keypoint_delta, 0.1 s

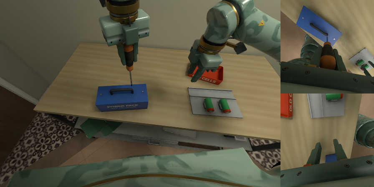R 212 329 298, 0 100 0, 8 0 -100, 34. L -36 234 281, 0 100 0, 91 0 42, 28. Base. Camera 520, 0 84 54, 100 0 0

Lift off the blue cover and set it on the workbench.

R500500500 L482499500477501479524501519 B500500500
